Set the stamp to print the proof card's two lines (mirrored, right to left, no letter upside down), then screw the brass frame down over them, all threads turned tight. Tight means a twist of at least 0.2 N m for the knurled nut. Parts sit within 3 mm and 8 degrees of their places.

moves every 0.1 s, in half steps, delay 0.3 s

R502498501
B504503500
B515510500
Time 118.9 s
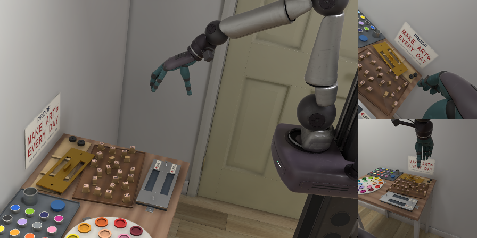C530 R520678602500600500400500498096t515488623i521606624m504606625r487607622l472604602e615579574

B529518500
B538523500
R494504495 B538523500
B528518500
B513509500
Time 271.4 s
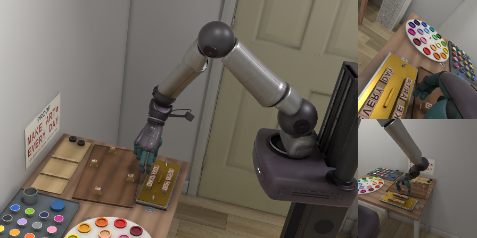C530 R510735575500600500470501405055t515511624i523579625m506582625r490540566l478539559e543613558

R384498570500532500500t500503500
R384498570502534501500t500504499i500498499m500496499
R385498571500534503500t500502500i500499500m500499500
R385498571500534503500t500506499i500497500m500497499r500500499l501500499
R385500571500534503500t500499500i500501500m500501500r500501500l501500500
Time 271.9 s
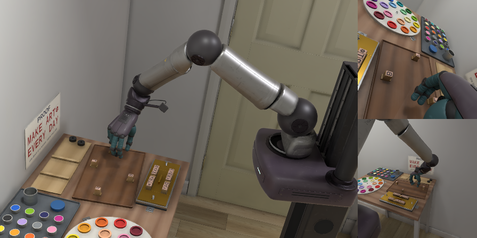C530 R487734589501600500449500414034t515522624i523570625m507571625r490540566l478539559e536623565

R386502569502532501500i500501500r500500501
R392508566502530501500r500500501l500500501
R408516558500526503500
R428522545500522503500
R452524529
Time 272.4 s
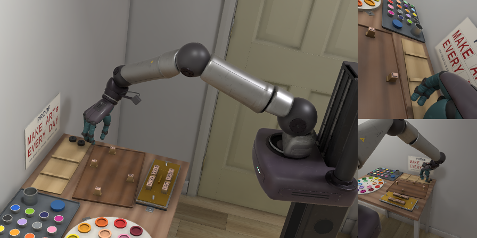C530 R461735605501600500429501430030t515524624i523569625m506570625r490540566l479539559e531636573

R475520516502508501500
R491514506
R499506502
hold
hold
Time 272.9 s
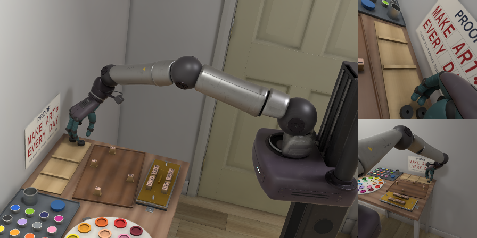C530 R448739613500600500421500439031t515524624i523570625m506570625r490540567l479539560e529650581

hold
hold
hold
R502498497
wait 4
R503500500499522502500
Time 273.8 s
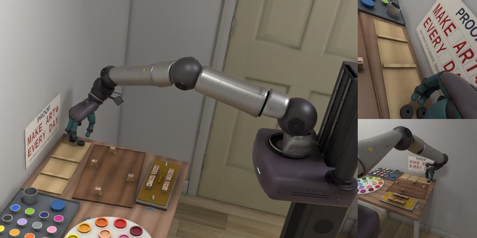C530 R448740613500600501421500439031t515524624i523570625m506570625r490540567l479539560e529651581

R504504498499540502500
R505510496499540502500
R505516496
R503520500
R502524501
R503520500
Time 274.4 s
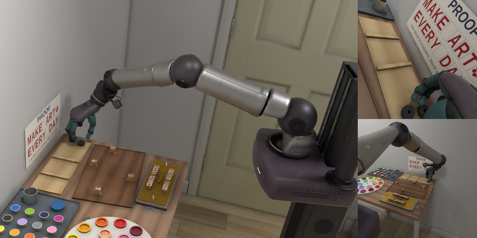C530 R448741613500600500411499454031t515524624i523570625m506570625r490540567l479539560e529648577

R503512500t500504500i500496500m500496500
R501506498
R503504500t500504500i500496500m500496500
Rt500503500i500496500m500496500
Rt500503500i500496500m500496500
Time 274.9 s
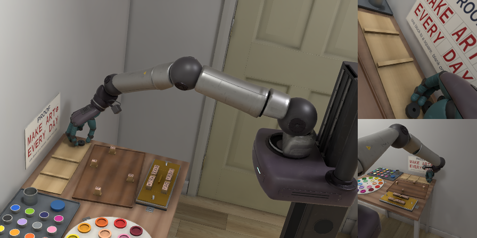C530 R448745613500600500410500455029t515524624i523569625m506569625r490540567l479539560e529649577

Rt500498500i500501500m500496500
Rt500503499i500499499m500499499r500500499
Rt501511498i499496499m500498499r500500497l500501498
R500496500t501513497i499494499m500497499l501500497
R501482498t501509498i499495499r500500497l501500497
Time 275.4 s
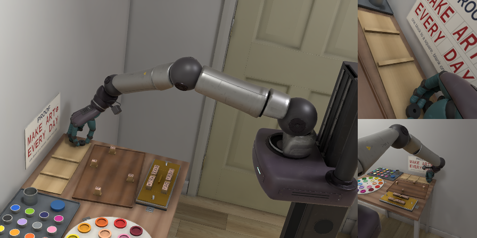C530 R448745613499600500410499455022t515527624i524565625m506563625r490540567l479539560e529650577

R504466498500496500500t501510497i499494498m500495498r500500497l501500497
R518446496500482500500r500500497
R536436492500464500500t501512497i499492498m499494498r500500497l500500498
R561444486500436500500r500500497l500500498
R581462479500414500500t501513497l500500498e511478529
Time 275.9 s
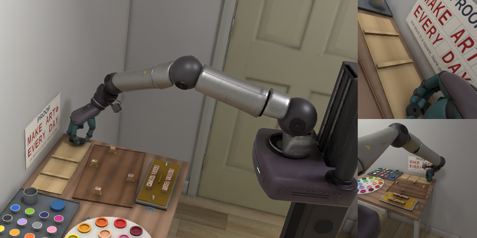C530 R449742612499600500411500455019t515529624i523564625m507564625r490540562l479539556e529648577

R598482474500396500500t501515496i499492498m500494498r500501497l500501498e508492529
R605492475498386499500t502516495i499491497m500493497l500501498e506504525
R609496473500382497500
R609498473500380497500r499501499l500501499
R610498471500380497500
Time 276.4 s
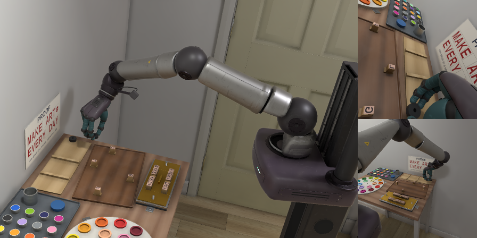C530 R462734609499600501444500417019t515530624i523564625m506563625r490541558l479540552e531642579

R610500471500380497500
R610500471500380497500t501516495r500502499l500501500
R610500471500380497500
R610498471500380497500e503464414
R610498471500380497500
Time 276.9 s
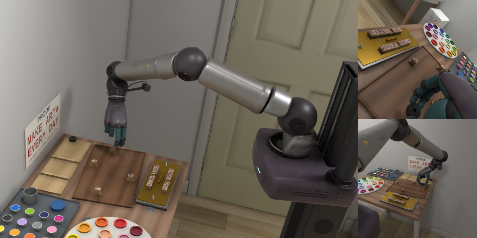C530 R484734603499600501524501403018t515530624i524564625m506563625r490542556l478541551e530641577

R610498471500380497500e518452385
R610500471500380497500e522470353
R608502472500384497500e528492325
R603504473501390498500e538512312
R586508480501408498500e540518342
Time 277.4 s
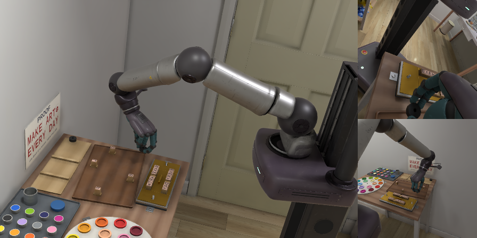C530 R503734598499600500584501446018t515530624i524563625m506563625r490543556l478542551e531634559

R567512485501428498500e537522380
R540516493501454498500e524522425
R521516499e511526456
R509512502e501524478
Re500514490
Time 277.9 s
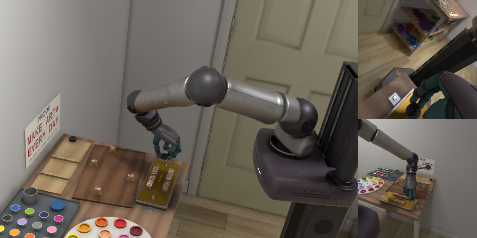C530 R523736593499600500598501517018t515530624i524563625m506563625r490543556l478542551e538634528

hold
hold
hold
hold
hold
R500500503
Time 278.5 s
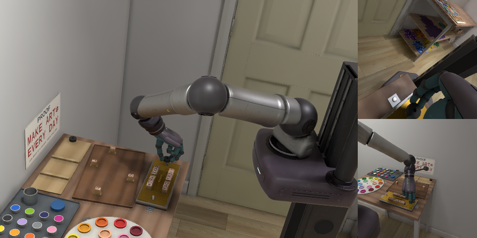C530 R525738592500600500597500524018t515530624i524563625m506563625r490543556l478542551e539637522

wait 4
R503500502
R505502504
R506504502
R503506502
R502506501
R502506501
R502508501
R502508501
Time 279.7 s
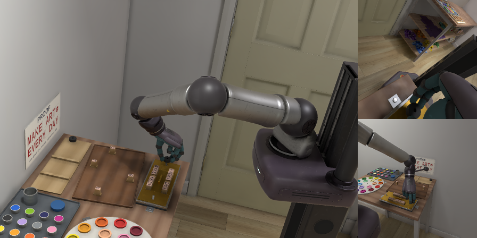C530 R525738593500600500597500524018t515530624i524563625m506563625r490543556l478542551e539638522

R502508501
R502506501
R502506501
R502506501
Rt503516495i498490497
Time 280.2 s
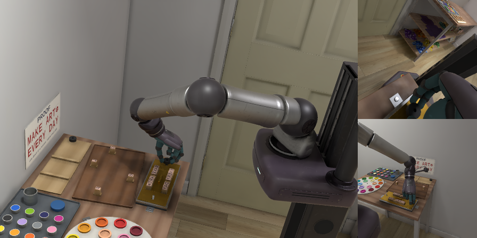C530 R525740593500600500597500524018t515530624i524563625m506563625r490543556l478542551e538639522

hold
hold
R502502501500522500500
R502500501500548500500
R503500502500586500500
R503500502499614502500
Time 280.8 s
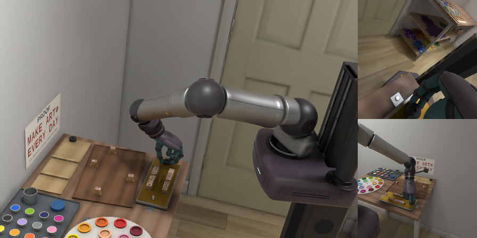C530 R525741593500600500597500524018t515530624i523563625m506563625r490543556l478542551e538639522

R503500502499634502500
R502500501499642502500
R502500501497646500500
R502500501497646500500
R502500501497646500500
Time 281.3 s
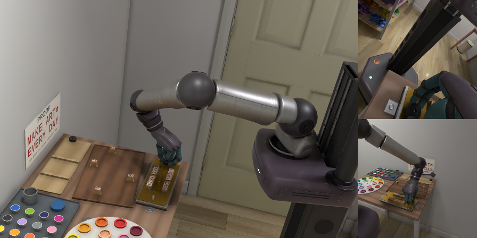C530 R525741593500600501595501468018t515529624i523563625m506562624r490543556l478542551e533641534

R502500501499646502500
R502500501499648502500m500494498
R500500503499648502500e511462526
R500500503499646502500
R500500503499646502500
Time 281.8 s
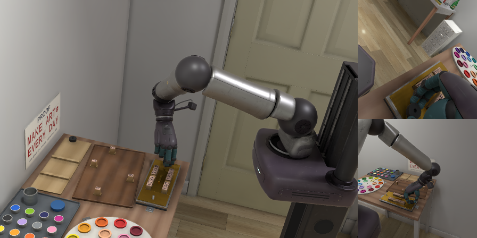C530 R525741593500600501513501401018t515529624i523563625m506562624r490543556l478542551e531637551

R500500503500646500500e523454480
R502500501500644500500
R502500501500644500500
R502500501502644501500e537454425
R503498502502644501500
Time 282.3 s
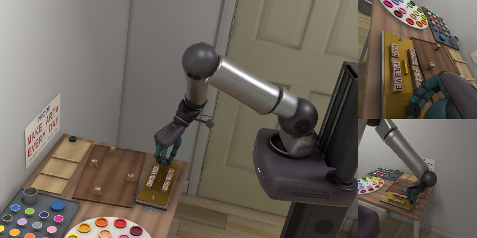C530 R525741593500600500421500438018t515529624i523563625m506562624r490543556l478542551e534628553

R503498502502644501500t501517495m500496499e550466392
R503500502502646501500
R503500502502646501500
R502500501500646500500
R502500501499646502500
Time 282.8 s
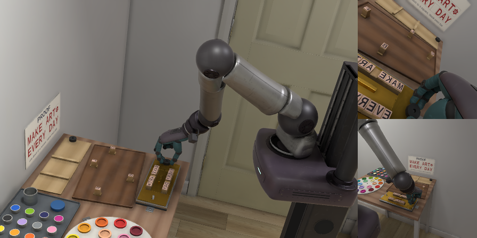C530 R525741593500600500406500534019t515529624i523563625m506562625r490543556l478542551e541619539

R503500500499644502500
R501500498500644500500e514562420
R501500498500644500500
R500500500501644498500
R500500500501644498500
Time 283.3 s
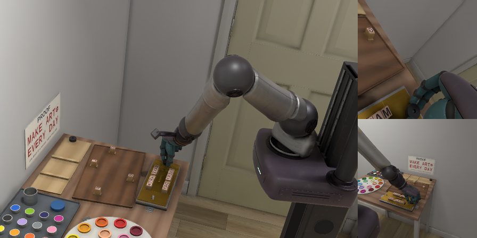C530 R525741593500600500470500595019t515528624i523562625m506561625r490543556l478542551e551619517

R500500500498644499500
R500500500498644499500
R500500503498644499500
R500500503498644499500
R500500503498644499500
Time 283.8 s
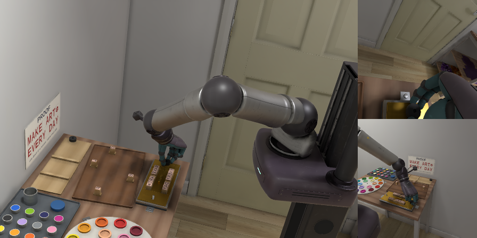C530 R525741593499600501573500568018t514529624i523562625m506562625r490543556l478542551e546632514

R500500503497644500500
R500500503497640500500t502513497i499494498m500497499
R500500503497622500500t501505499i500498499m500499499
R500500503497596500500t500499500i500501500m500501500
R500500503497560500500t500497500i500503500m500503500
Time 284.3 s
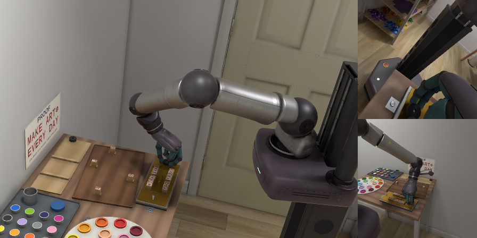C530 R525741593499600501596501474018t514529624i523562625m506562625r490543556l478542551e534638532

Rt500496500i500504500m500504500
R500500503500510500500t501497500
Rt501499500m500503500r500499502l500499501
Ri500502500r500496504l501498505
Rm500502500r500499505l500499503
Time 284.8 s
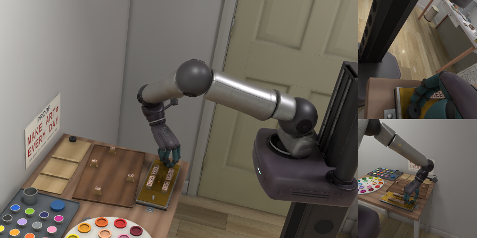C530 R525741593500600500569500428026t513525624i524566625m506566625r490543556l478542551e531637546

R502498501500488500500t501500500r500499503l501498503
R502498501500466500500r500501504l501498503
R503498500500434500500e507508455
R501498498500400500500r500501503
R501496498500374500500r500500502l500500502
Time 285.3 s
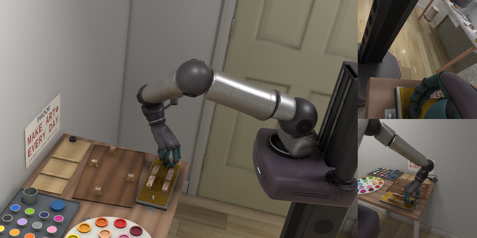C530 R525741593500600500571500430029t514524624i524569625m506569625r490541561l478539555e531638546

R500494500500362500500
R500492500500356500500r500499501
R501492498501356498500r500499501l500501501e558478391
R501494498503354500500
R503496500503354500500
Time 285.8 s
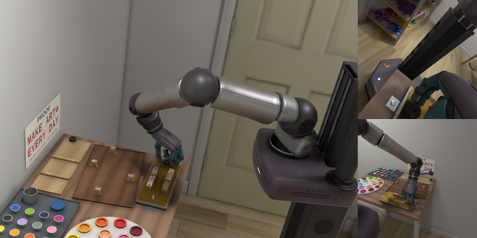C530 R525741593499600500600501497029t515524624i524569625m506569625r490541565l479538559e534637533

R503496500503354500500
R503496500501356498500
R503498500503356500500
R503498502502356501500
R505498504502354501500
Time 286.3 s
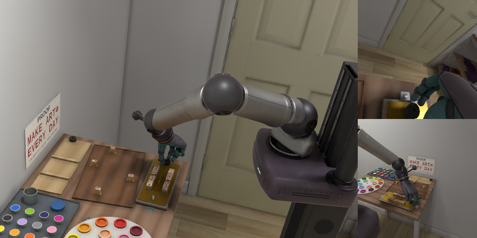C530 R525740593500600500555500584029t515524624i524569625m506569625r490540566l478539560e547631514

R503498502500354500500
R504498501500354500500e468456604
R503498500499356502500
R505500496499356502500
R505500496496356502500t500501500e444510626
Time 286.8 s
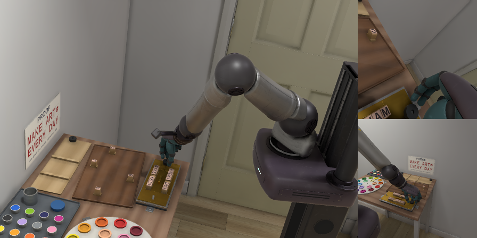C530 R525740593501600501457500590029t515524624i524569625m506569625r490540566l478539560e552618518

R507500498496356502500
R507498500497356500500e452534612
R506498502497356500500
R508498503497356500500e462546576
R506500505498356499500e466550557
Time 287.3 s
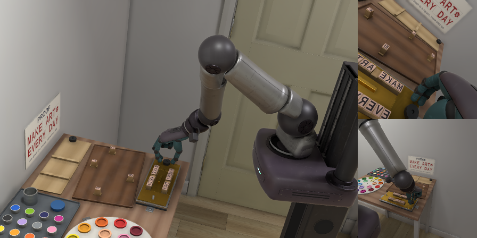C530 R525740593500600501401500511029t515525624i524569625m506569625r490540566l478539560e543616541

R506500505498356499500e469552537
R505500504498356499500
R505498504498356499500
R503498502500356497500
R502498504500356497500
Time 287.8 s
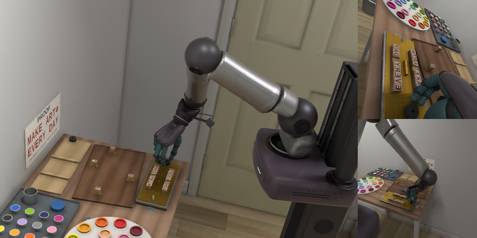C530 R525740593499600501438501421029t515525624i524569625m506569625r490540566l478539560e535625555

R500500503500356497500
R502502501500356497500
R500502500500356500500e498532430
R501504498500356500500
R500504500500356500500
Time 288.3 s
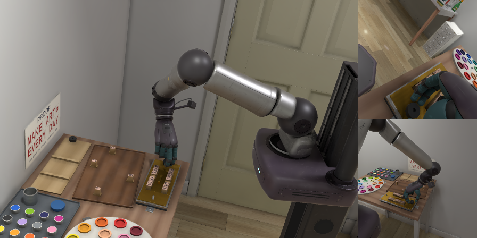C530 R525740593500600500535501406029t515525624i524569625m506569625r490540566l478539560e532633553

R501504498501356498500
R498502499501370498500t500504500i500497500m500496500
R500502497501390498500
R501500498501424498500t500504500i500497500m500496500e528502431
R503500500500456500500t500504500i500497500m500496500
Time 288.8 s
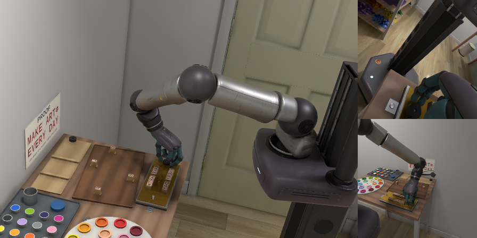C530 R525741593499600500596501471029t515525624i524569625m506569625r490540566l478539560e533637537

Rt500501500i500501500m500496500
Rt500502499i500499500m501500500
Rt500509497i499496499m500498498r500500498l501500498
Rt500512497i499495499m500496498r500500497
R500500503502504501500t500510498r500500497l501500497
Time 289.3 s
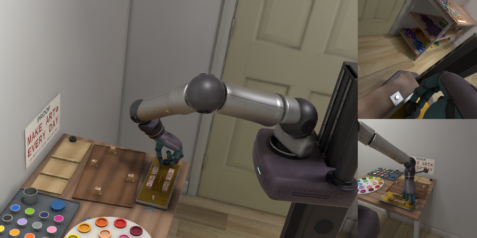C530 R525741592500600500597500523021t516529625i524566625m506564625r490540566l478539560e538637525

R502500504500522500500r500500497
R502500504500548500500t500511497i500494498m500495498r500500497l501500497
R502500504500584500500m500494498r500500497
R502500504500614500500t502513496i499494499m500493498r500500497l500500498
R503500502500634500500t504515496i499494499r500501497l500500498
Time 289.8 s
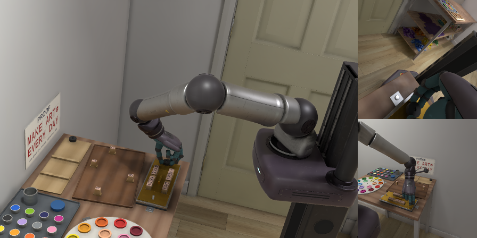C530 R525741592500600500598500521019t515530624i523566625m506564625r490540562l479539557e538637525

R503500502499644502500t504516495i499493498m499492497l500500498
R503500502497646500500l500501498
R503500502497646500500t504516495r499501498
R503500502497646500500
R503498502499646502500
